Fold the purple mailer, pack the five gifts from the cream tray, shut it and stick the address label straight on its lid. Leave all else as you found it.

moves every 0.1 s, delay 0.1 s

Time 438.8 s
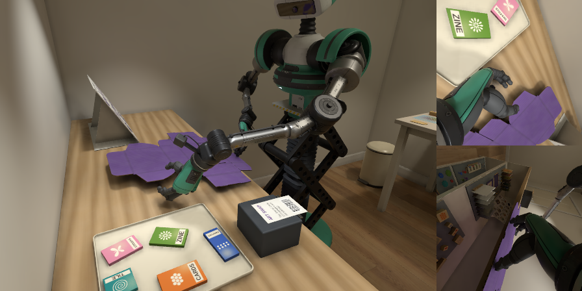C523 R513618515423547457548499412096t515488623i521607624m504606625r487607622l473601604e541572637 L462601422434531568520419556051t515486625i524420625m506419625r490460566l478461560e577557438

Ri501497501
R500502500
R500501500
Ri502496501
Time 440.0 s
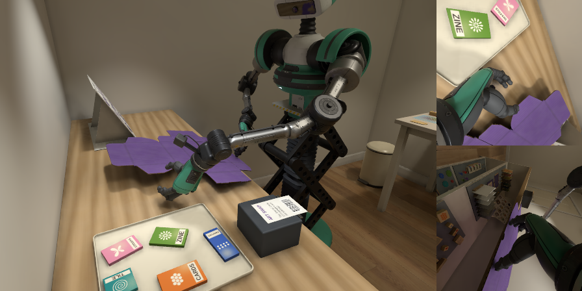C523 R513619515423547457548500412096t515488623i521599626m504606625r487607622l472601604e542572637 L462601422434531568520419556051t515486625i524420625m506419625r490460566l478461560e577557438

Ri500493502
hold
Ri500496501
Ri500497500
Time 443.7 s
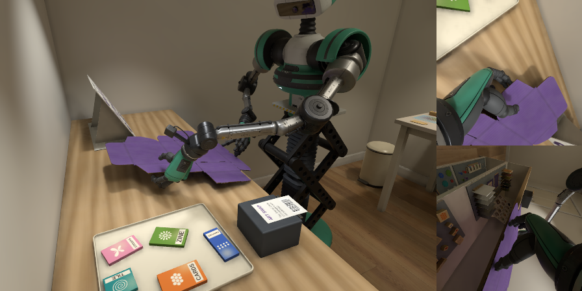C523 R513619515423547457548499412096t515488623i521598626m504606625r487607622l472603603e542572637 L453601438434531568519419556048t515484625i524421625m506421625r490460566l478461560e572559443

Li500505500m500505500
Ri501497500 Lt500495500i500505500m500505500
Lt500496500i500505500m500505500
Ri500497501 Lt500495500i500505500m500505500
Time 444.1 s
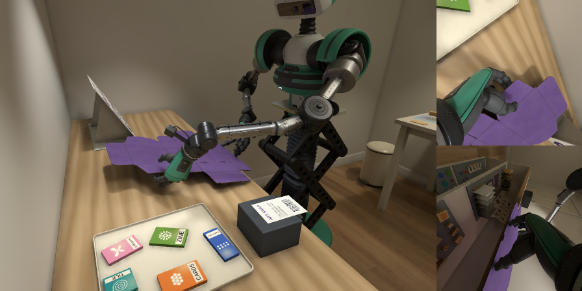C523 R513619515423547457548499412096t515488623i521598626m504606625r487607622l472603603e542572637 L453601438434531568519419556036t515478625i524427625m506427625r490460566l478461560e572559443

Lt500495500i500505500m500505500
Ri500496501 Lt500495500i500505500m500505500
Ri501496501 Lt500495500i500505500m500505500
Lt500495500i500505500m500505500
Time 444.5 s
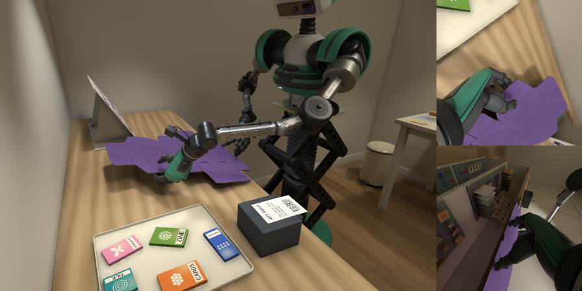C523 R513619515423547457548500412096t515488623i520597626m504606625r487607622l472603603e542572637 L453601438434531568519419556024t515472625i524433625m506433625r490460566l478461560e572559443

Lt500495500i500505500m500505500
Ri501498500 Lt500494500i500505500m500505500
Lt500494500i500505500m500505500
Ri501499500 Lt500494500i500505500m500505500
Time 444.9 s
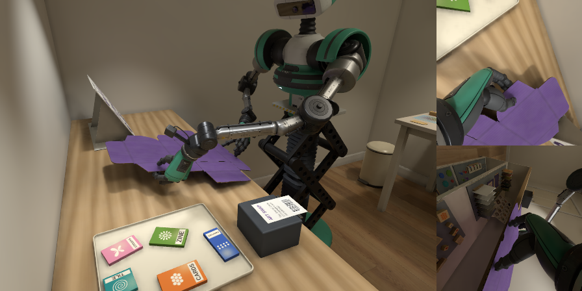C523 R513619515423547458548500412096t515488623i521597626m504606625r487607622l472603603e542572637 L453601438434531568519419556010t515465625i524440626m506440626r490460566l478461560e572559443

Ri501498501 Lt500494500i500505500m500505500
Ri501497501 Lt500494500i500506500m501505500
Ri501498500 Lt500499499i500501499m500505499
Lm500506500
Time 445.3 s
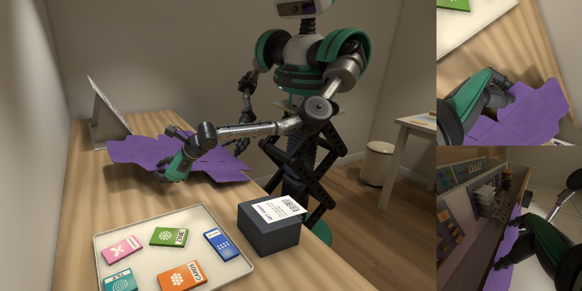C523 R513619515423547458548500412096t515488623i521597626m504606625r487607622l472603603e542572637 L453601438434531568519419556004t515463626i525442626m506445625r490460566l478461560e572558443

Ri500499500 Lt500492497i499505498m500501499
Lt501486496i498508498m500502498r500500498l500500498
Lt501482495i498510498m500504497r500500497l501500497
Ri501497501 Li498510497m499505497r500500497
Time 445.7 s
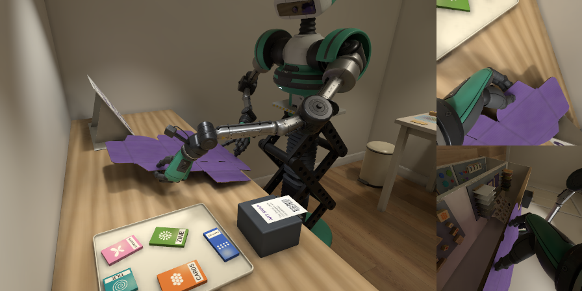C523 R513619515423547458548500412096t515488623i520597626m504606625r487607622l472603603e542572637 L453601438434531568519419556000t515460625i524442626m506447624r490460564l478461558e572559443

Lr500500497l501499497
Ri501498500 Li498511496r500500497
Ri501499500 Lr500500497l500500498
Lr500500497l500500498
Ri501497501
Lr500499497l500499498
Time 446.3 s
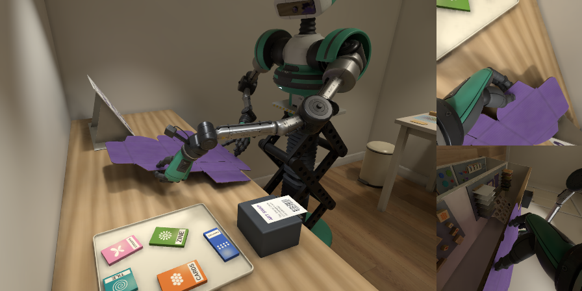C523 R513619515423547457548500412096t515488623i521597626m504606625r487607622l472603603e542572637 L453601438434531568519419556000t515460625i524442626m505448624r490460558l478460553e572558443

Ri501498501
Ri501499500
Lr500499499l500499499
Ri501500500
hold
Lt500485494m500504498r499499499
L500501500
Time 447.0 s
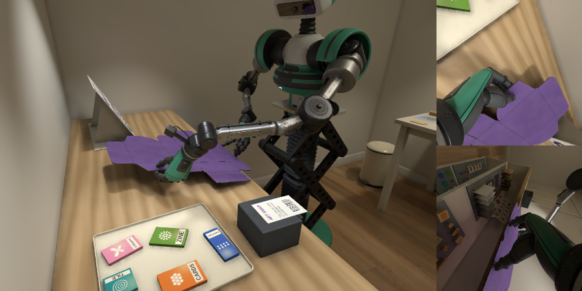C523 R513619515423547457548500412096t515488623i521597626m504606625r487607622l472603603e542572637 L453601438434531568519419556000t515460625i524442626m505448624r490458557l478458552e572558443

R500496500i501500500 L500505500
R500491500 L500510500
R499489499i501501499 L500512500
R497488499 L500511500
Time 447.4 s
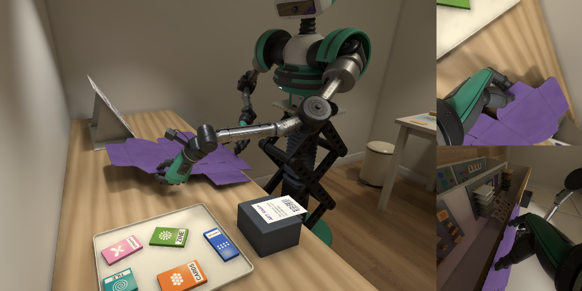C523 R513616515422547458548500412096t515488623i521597626m504606625r487607622l472603603e540571638 L453604438434531568519419556000t515459625i524442626m506448624r490458556l478458551e571559444

R487486498499500502500i500507498 L500508500
R474485497498500504500i499508499 L500505500
R463490494498500504500
R458496492498500503500
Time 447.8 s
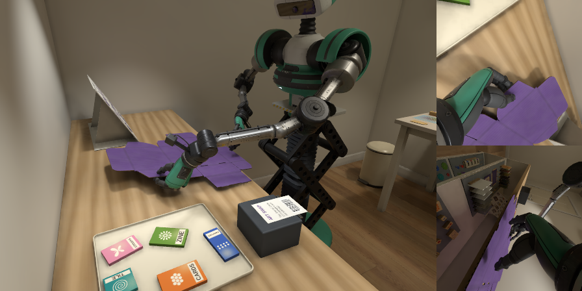C523 R500610513420542457548500412096t515488623i521605624m504606625r487607622l472603603e534569637 L453607438434531568519419556000t515460625i524442626m506448624r490458556l478458551e571560445

R462502493498500503500i500501500
R472505495
R484509497499500501500
R494512499
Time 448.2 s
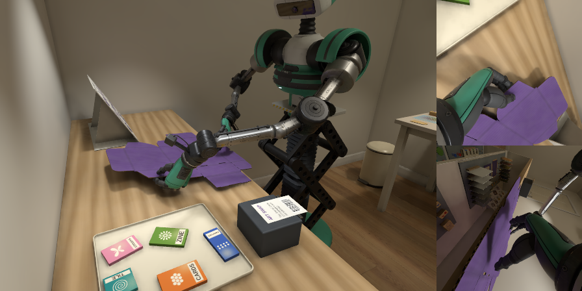C523 R490612511419540456548500412096t515488623i521606624m504606625r487607622l472603603e531570633 L453607438434531568519419556000t515460625i524442626m506448624r490458556l478458551e571560445

R500514500500500501500
R500513500
hold
R500506501
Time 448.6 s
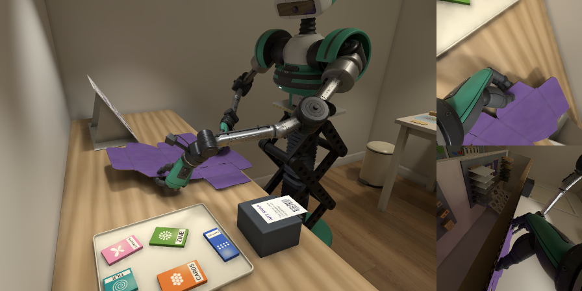C523 R490616511419538455548499412096t514488623i517606624m504606625r487607622l472603603e534573632 L453607438434531568519419556000t515459625i524443626m506447624r490458556l478458551e571560445

hold
hold
Rt503500500 L501495502499500501500t500489496i498508497m500503499
Ri505499500 L502490506497501502500t500496499i499503499m500501500e511500490
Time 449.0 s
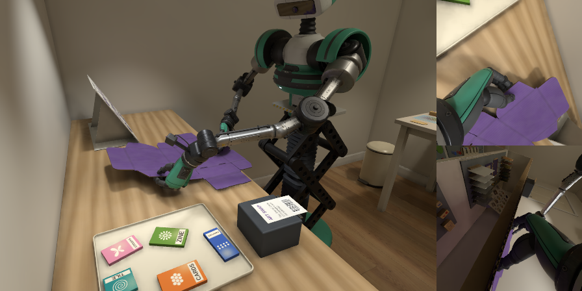C523 R490616511419538455548499412096t513487623i517606624m504606625r487607622l472603603e534573632 L453605438433531568520420557000t515459624i524443626m506447625r490458556l478458551e572560445

Rt504500500i506499500 L503488508497501502500t500501500i500499500m500499500e512499490
Ri506499501 L503488509497501501500t500502500i500499500
Rt504501501i507500501 L503488510497502501500t499503500i500498500m500499499
Rt504502501 L503489509497502501500t500503500i500498500m500499499
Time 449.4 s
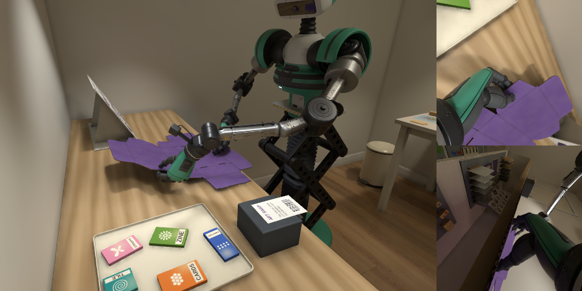C523 R490616511419538455548499412096t514487623i517606624m504606625r487607622l472603603e534573632 L455600441434534567522424560005t515461624i525440626m506443625r490458556l478458551e576560441

Ri508499501 L503488508497501502500t500507500i500495499m500495499r500501501l500501501
Rt505502500 L503488507497501502500t500511500i500491499m500489500r501503503l501502503
Ri509499500 L503488507497502501500t500515500i499485498m500483499r500501506l500501502
L503488508497502501500t500517500i498481498m500478499r500501505l501501505
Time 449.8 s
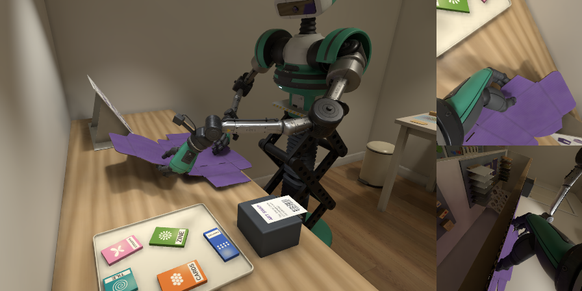C523 R490616511419538455548499412096t514487622i517606624m504606625r487607622l472603603e534573632 L457596444434535566525427563027t515472625i525428626m506431625r490460559l478460554e579560438

Rt506502501i510499500 L505485509495502502500t500518500i498479497m500475497
Rt506503501i510500500 L509482510492503502500t500518500i498478497m500477497r500500502l501501504
Rt506504501i511500500 L515477511488505503500i499485498m500493501r500500502
Rt506505501i511500500 L520474514485507504500m500503502r500500502l500500502
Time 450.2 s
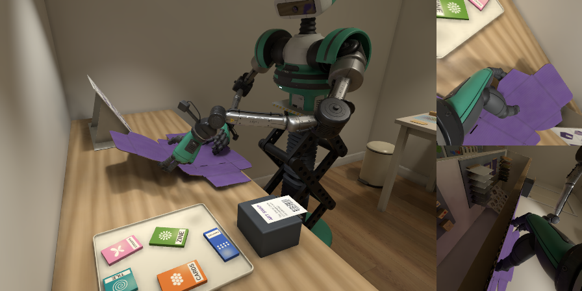C523 R490616511419538455548498412096t515488622i519605624m504606625r487607622l472603603e534573632 L461589449436541565530436571076t515492625i522400622m506404623r490460564l479461558e585558435

Ri512501500 L524475516483508504500i500500501m500508503r500500502e522490484
L526478518483508503500i501505502m500509501e522489485
Rt505502500 L528482519484508503500i502511503m500510501r500500501
Ri511500500 L530486519485509503500i501511503m501509500
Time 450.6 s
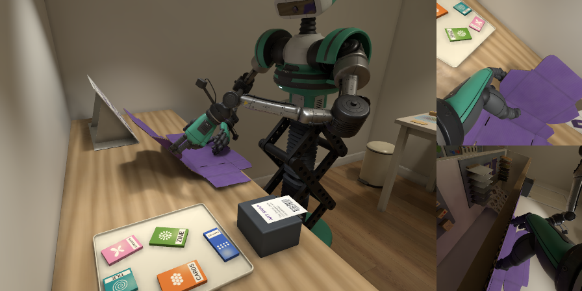C523 R490615511419538455548498412096t516491623i520606624m504606625r487607622l472603603e534573632 L473580455440554559541458581074t515495625i523404624m506408626r490460565l479461559e594555428

L532490519487510503500i501508502m501509500
Ri512499500 L533493518488510504500i500505501m500508499
L533497518490510506500
L534501517491510508500i500503500
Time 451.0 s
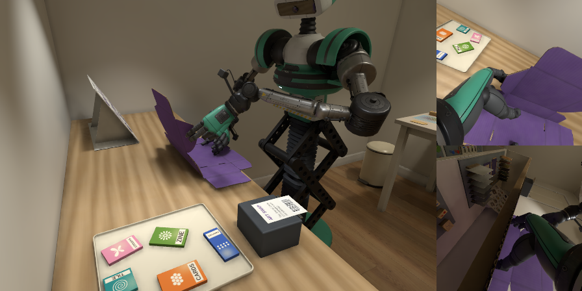C523 R490615511419538455548498412096t516491622i521606624m504606625r487607622l472603603e535573632 L489577464444561556556479580067t515495625i524412626m506413626r490460566l479461559e606552425

L534505517491510508500e535489493
L534509516492510508500i500500499m501504499
L533513516493509507500i500499500m501503499
L532516516494508506500i500499500
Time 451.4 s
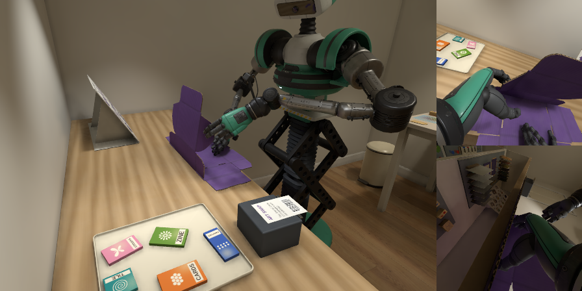C523 R490616511419538455548498412096t517491622i521606624m504606625r487607622l472603603e534573632 L502581470444562555567494574067t515495625i524413625m507414625r490460566l479461559e621548423

Rt503501500 L530518516496506504500
Ri510498500 L528519515498504502500m500502500
Rt502501500 L522518513
L516516509
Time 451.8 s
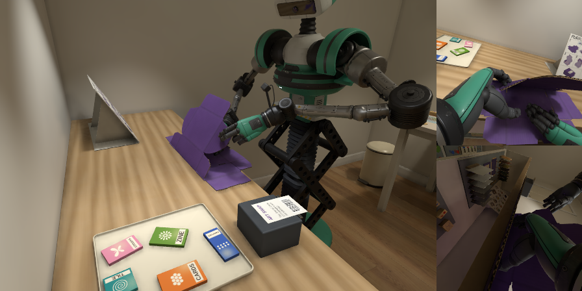C523 R490616511419538455548498412096t517491622i521606623m504606625r487607622l472603603e534573632 L514588476444562555571500570067t515495625i524412626m507413625r490460566l479461559e630546424

Rt502501501i510495502 L508509505501500500500m500502500
Ri509494502 L502503502
Rt501501501i509492503
Ri509491502 Lm500501500
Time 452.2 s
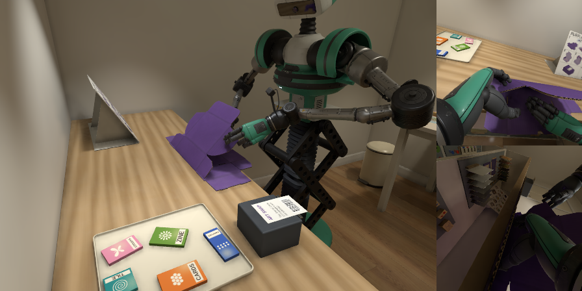C523 R490616510419538455548497412096t516490623i521605624m504606625r487607622l472603603e535573632 L516590477444561556571500571067t515495625i524412626m507413625r490460566l479461559e632547424

Ri509490502
Ri508490502 Lm499501500
Rt501501500i508489503
Rt501502500i508487503
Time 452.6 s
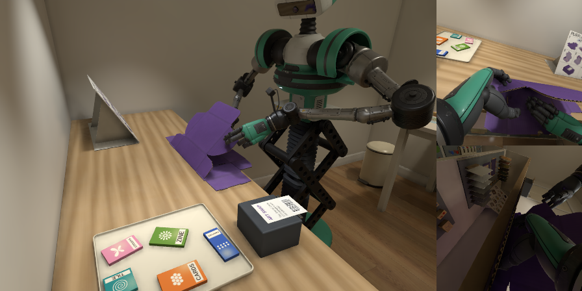C523 R490615510419538454548497412096t516491623i521604624m504606625r487607622l472603603e535573632 L516590477444561556571500571067t515495625i524412626m506413625r490460566l479461559e632547424

Ri507486503
Ri507487503
Lm500500501
hold
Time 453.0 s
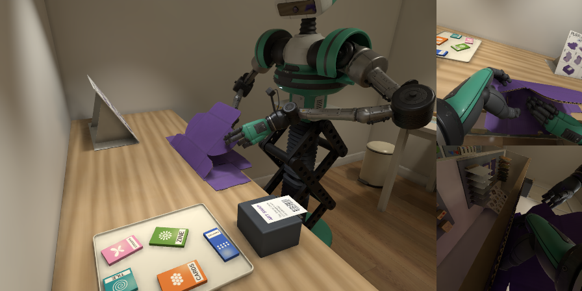C523 R490615510420538454548497413096t516492623i521603625m504606625r487607622l472603603e535573632 L516590477444561556571500571067t515495625i524412626m506413625r490460566l479461559e632547424

Rt500501501
hold
hold
Lm500500499
Rt501500499
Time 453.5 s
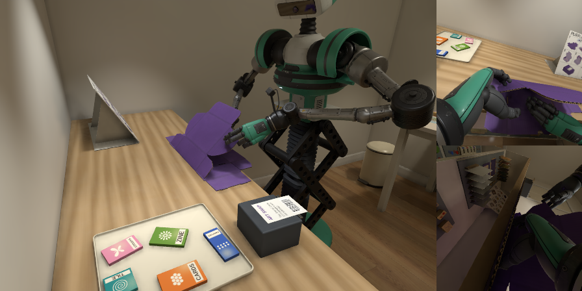C523 R490615510420538454548497413096t516492624i521603625m504606625r487607622l472603603e535573632 L516590477444561556571500571068t515495625i524412626m506412626r490460566l479461559e632547424

hold
hold
Rt501501500
Lm500501500
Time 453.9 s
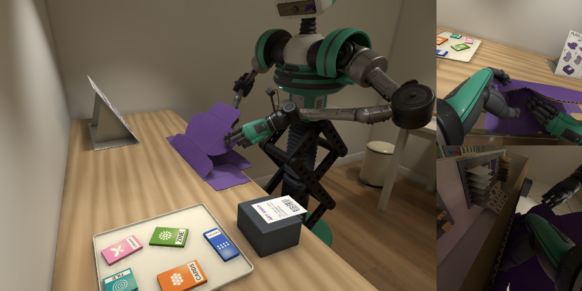C523 R490616510420538454548497413096t516492623i521603625m504606625r487607622l472603603e535573632 L516590477444561556571500571068t515495625i524412626m507412625r490460566l479461559e632547424

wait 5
Lm500502501
hold
hold
hold
hold
Ri507488503
hold
Lm499501499
hold
hold
hold
hold
Lm500501500
hold
hold
hold
Ri506488502 Lm500501500
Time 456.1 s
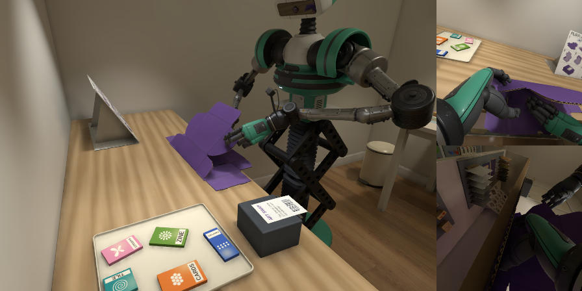C523 R490616510420538454548497413096t516493623i521602625m504606625r487607622l472603603e535573632 L516590477444561556571500571068t515495625i524412626m506412625r490460566l479461559e632547424

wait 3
Lm500501501
hold
hold
Ri507488503
hold
Ri507489503
hold
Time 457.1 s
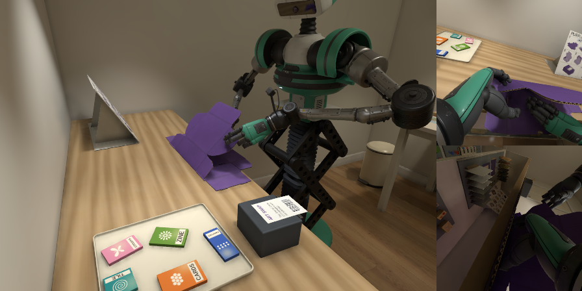C523 R490616510420538454548497413096t516493623i521602625m504606625r487607622l472603603e535573632 L516590477444561556571500571068t515495625i524412626m506412626r490460566l479461559e632547424

hold
Lm500501499
hold
hold
Rt502500500
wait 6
Rt501501501i506489503m500499500r500499500l500499501 L499501500500501500500
Rt499506502i502491501m500495500r500494500l500496502 L496500501500508500500
Rt499505502i501494500r500490500 L493498502500516499500m500502501
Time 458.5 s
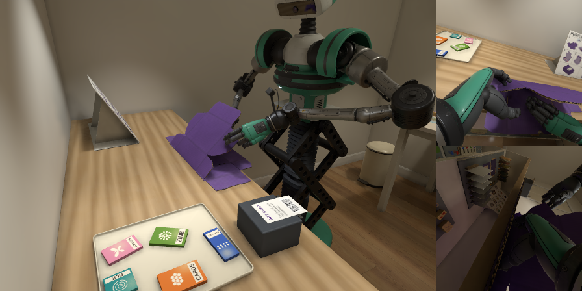C523 R490616510420538454548497413096t516493623i521602626m504606625r487606622l472602603e535573632 L516591477445561557572500569068t515495625i524412626m506412625r490460566l479461559e631546424

Ri501498500m500495500r500496500l500498501 L491497502500519499500
Rm500495500r500496500 L492496501500519500500
Rm500499500l500499500 L492496501500518501500m500501500
R498504501t502507501i503494502m500499500r500497500l500498501 L492497501500516500500
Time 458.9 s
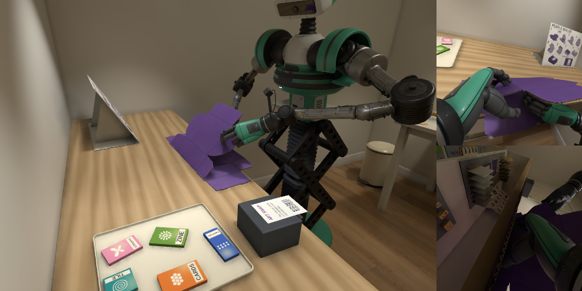C523 R490616511419538455548498412089t513497624i517603624m504599625r488599622l472599605e534573632 L514589479464562570589500546067t515495625i524412626m506413626r490460566l479461559e626540421

R497499503t502513501i503491502m500498500 L494498501500512500500m500499500e484483493
R496492506t502516501i503489502m500497500 L497500501500507500500
R489490519i503490502m500496500 L500501501500503500500m500499500
R481493534t500490499i502500499m500499500
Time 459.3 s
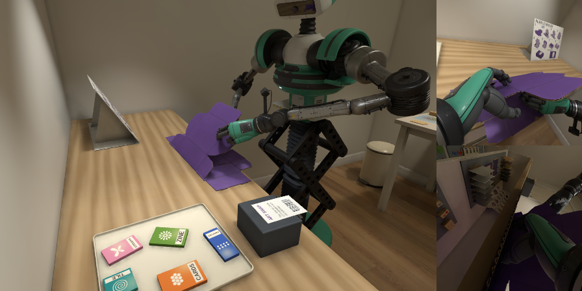C523 R489614513419539456548500412070t515510626i520594626m504597625r488597622l472598606e532569635 L512589480475561575595500532068t515495625i524412626m506412626r490460566l479461559e622536419

R477497544i501503499 L502501501
R482498534500500500500 L502501501m500501499
R492500515
hold
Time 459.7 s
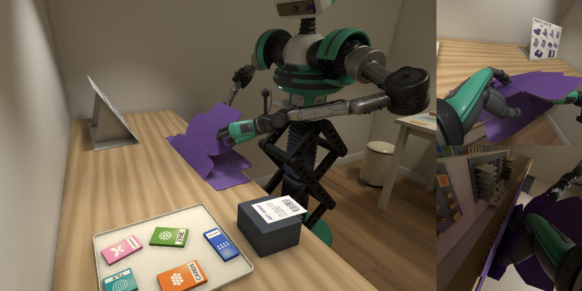C523 R481613528419539456548500412082t515499625i521596625m504596625r488597622l472597606e535562643 L513589480475561575595500532068t515495625i524412626m507412625r490460566l479461559e622536419

R500500499
hold
R499500503
R490500518 L501500501m499500501
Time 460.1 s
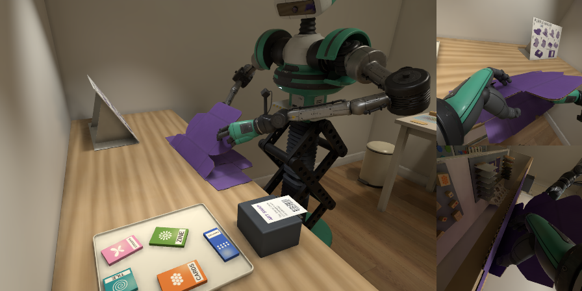C523 R481613528419539456548500412083t515498625i521596625m504596625r488597622l472597606e535562643 L513589480475561575595500532068t515495625i524412626m507412625r490460566l479461559e622536419

R480500536 L502501502
R475500545 L502502503500499500500
R474500545 L503502503m500501500
R474499540500502499500 L503503503
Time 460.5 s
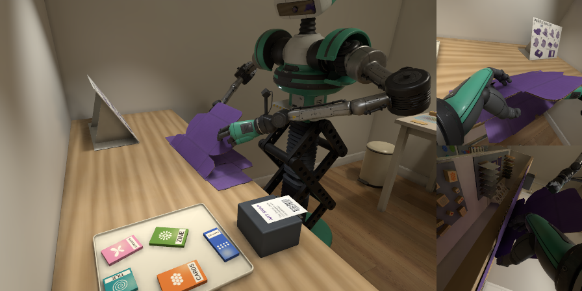C523 R472613543419539456548500412083t515498625i521596625m504596625r488597622l472597606e540555650 L513590481474561575594500533068t515495625i524412626m506411626r490460566l479461559e623536420

R476498534499504497500 L504504503
R480497526499506494500 L505506503
R483496518499508491500 L505508503
R486495510499510489500 L506509504m499502500
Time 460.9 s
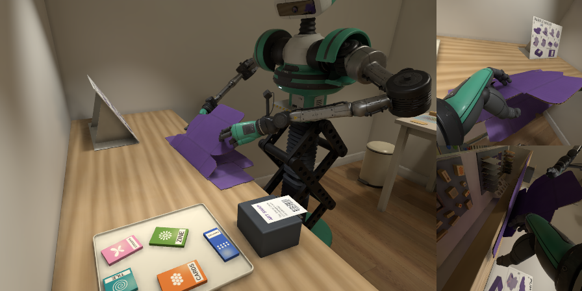C523 R462612557420546461541494409083t515498625i521596625m504596625r488597622l472597606e539550653 L515592482474561574594500533068t515495625i524412626m507411625r490460566l479461559e624538420

R489495503499511488500 L507511505
R490494499498512487500 L508512505
R491494498498512486500 L508513505
R492495497498512486500 L507513505m499503500
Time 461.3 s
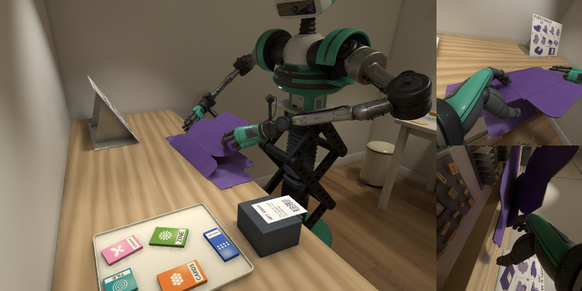C523 R458610558424558472525486404083t515498625i521596625m504596625r488597622l472597606e533544652 L518596483473561574594501533069t515495625i524412626m507410625r490460566l479461559e626540421

R493496496498512486500 L507513505
R495497495498512486500 L507514504
R496497494498512486500 L506515503m499503500
R497498493498513486500 L505515503
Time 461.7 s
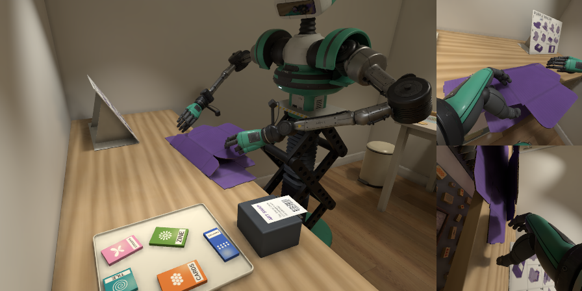C523 R456609557434573482504480402083t515498625i521596625m504596625r488597622l472597606e526538650 L520601485473561574594501533068t515495625i524412626m507411625r490460566l479461559e627543422

R497498492498512486500 L505515504
R498499492498512486500 L505514504m498503501
R498499493498512486500 L504512503
R499500493498512486500 L503509502
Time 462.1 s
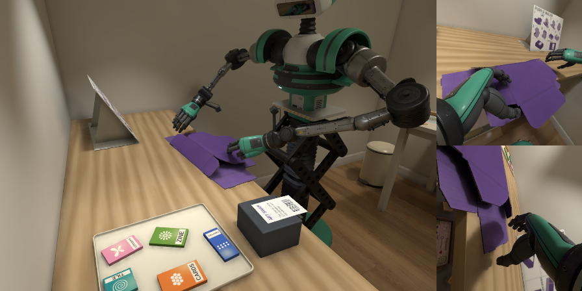C523 R455609554448585491481478404083t515498625i521596625m504596625r488597622l472597606e522538647 L522606486473561574594501533067t515495625i524412626m506413625r490460566l479461559e628547424

R498500493498512486500 L502506501
R498500493498512486500 L501504501
R498500494498512486500 Lm499500500
R498501494498512486500 Lm500499500
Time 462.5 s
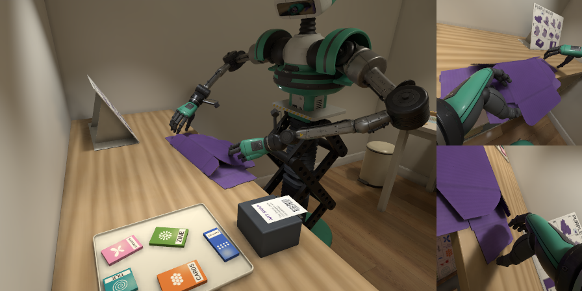C523 R455610551469595496457482411083t515498625i521596625m504596625r488597622l472597606e519540644 L523608486473561574594501533067t515495625i524412626m506414625r490460566l479461559e629548424

R498502495498512486500
R498502494498511487500 Lm500498500
R498502495498511488500
R499505496499509490500
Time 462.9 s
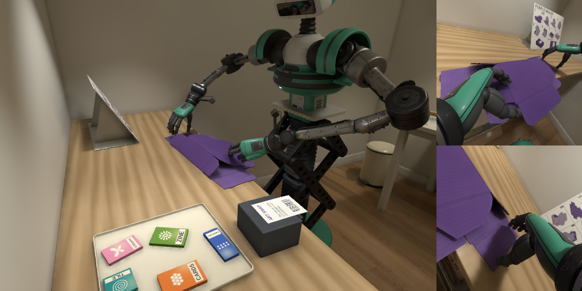C523 R455611549486599497442489419083t515498625i521596625m504596625r488597622l472597606e516544640 L523608486473561574594501533067t515495625i524412626m507414625r490460566l479461559e629548424

R499508498499506493500 Lm499498501
R499510499 Lm499497501
R500512500
R500508500500500500500
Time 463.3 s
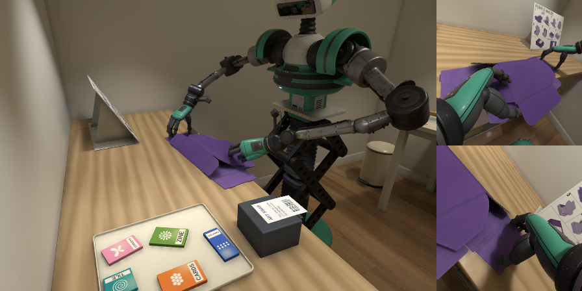C523 R455614548494600496435493424084t514497624i521596625m504596625r488597622l472597606e515546638 L523608486473561574594501533067t515495625i524412626m506413625r490460566l479461559e629548424

R501508502
R500508502
Lm498497500
Rt502501500 L498501500500500498500
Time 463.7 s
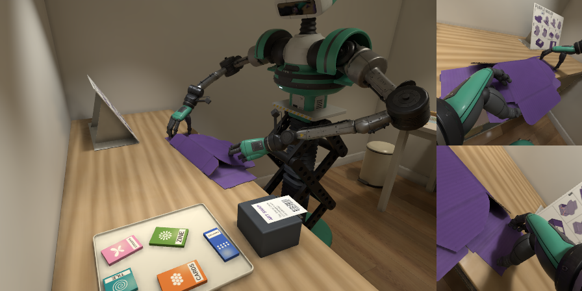C523 R455614547495600497435494424084t514497624i521596625m504596625r488597622l472597606e515546638 L523608486473561574594501533067t515495625i524412626m507413625r490460566l479461559e629548424

L492498500499496495500e493500499
Rt503502501 L485494500498492491500e490504500
L480492500498490489500m499496501e486508500
L479491500498490489500m500496501e483510501
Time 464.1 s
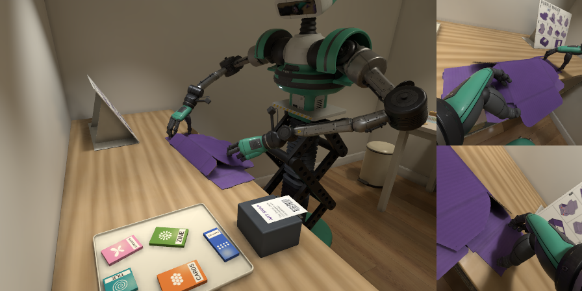C523 R455614548495600497435495424085t514496624i521596625m504596625r488597622l472597606e515546638 L519607486473565571591493541067t515495625i524412626m505413625r490460566l479461559e625549424

L479490499498490490500e481509501
Rt503503501 L479490498498490490500m501496501
L480492499498490490500
Rt503504500 L479493499498491490500m501495501
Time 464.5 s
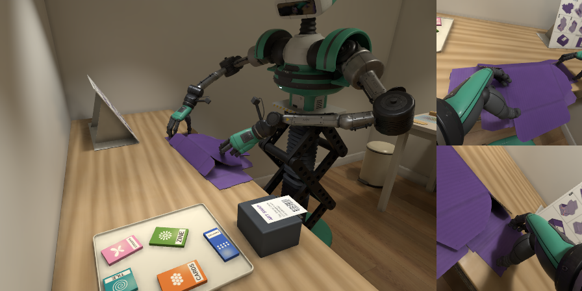C523 R455614548495600497435495424085t514496624i521596625m504596625r488597622l472597606e515546638 L511603485473571565582481554067t515495625i524412626m506412626r490460566l479461559e616553425

L479493498498491490500
L479494497498492491500m500495500
Rt503504501 L481497497498493493500
L483500497498494494500
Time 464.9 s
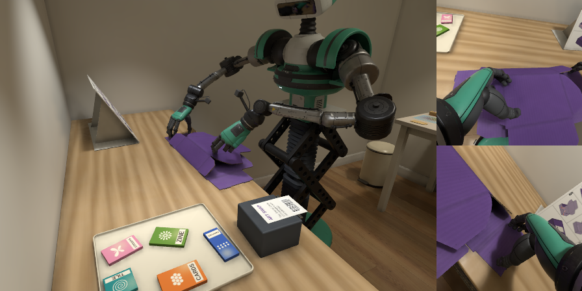C523 R455614548495600497435495424084t514497624i521596625m504596625r488597622l472597606e515546638 L503600484475576559570472565067t515495625i524412626m507413625r490460566l479461559e605556427

Rt504505501 L487503497498496495500
L490505498499497496500m499493501
L495508499m499491501
L498508501500499499500
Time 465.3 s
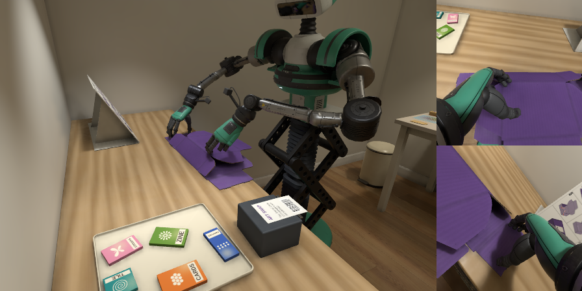C523 R455614548495600497435495424084t515497624i521596625m504596625r488597622l472597606e515546638 L499600483476579557565470569065t515495625i524412626m506417624r490460566l479461559e600558429

L500508501m500487502
Lm500485502
Rt504505501 Lm500485502
Lm499483502
